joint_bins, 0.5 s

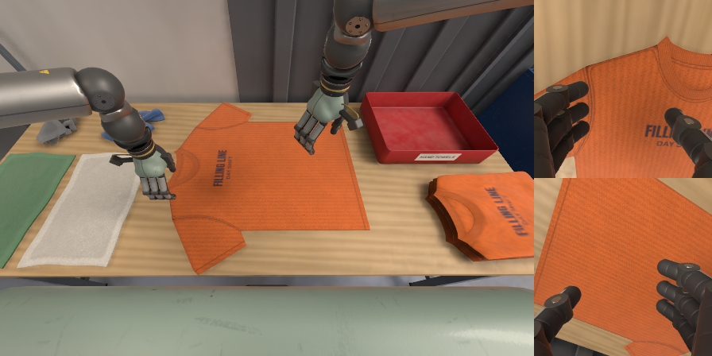R joints 127 23 -127 105 -61 26 45, 525 -137 1054, 0 0 -100, -54 84 0, 77, tips 0 -53 145, 23 42 146, 0 42 146, -23 42 146. L joints 103 56 -116 115 -73 1 -32, 462 297 927, 0 0 -100, 100 0 0, 77, tips 0 53 145, 23 -42 147, 0 -42 147, -23 -42 147. Torso joints 768. Base. Head 0 57. Camera 125 2 1480, 54 0 -84, 0 -100 0

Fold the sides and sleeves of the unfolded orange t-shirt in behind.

107 161 131 146 119 96 50 100 128 139 128 128 123 128 128 123 128 128 123 128 122 127 126 125 134 123 126 100 128 117 128 128 133 128 128 133 128 128 133 128 129 128 128 128 128 128
